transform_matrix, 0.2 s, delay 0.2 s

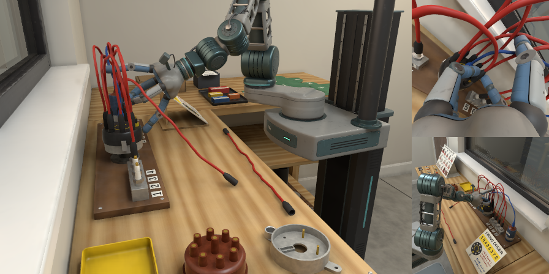R 635 14 1036, 90 -7 -42, -7 -100 2, 9, tips 0 -13 156, 97 0 156, 0 15 156, -97 0 156. Base. Camera 755 963 1283, -32 -88 -36, -94 34 -2
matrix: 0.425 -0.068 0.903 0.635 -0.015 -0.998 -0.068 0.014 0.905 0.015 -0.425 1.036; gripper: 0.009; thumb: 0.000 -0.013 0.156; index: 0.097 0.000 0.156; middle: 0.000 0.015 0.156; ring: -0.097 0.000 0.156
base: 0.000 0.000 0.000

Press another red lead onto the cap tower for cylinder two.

matrix: 0.428 -0.069 0.901 0.635 -0.024 -0.998 -0.064 0.014 0.903 0.006 -0.429 1.035; gripper: 0.000; thumb: 0.000 -0.003 0.150; middle: 0.000 -0.004 0.145; ring: -0.098 0.000 0.155
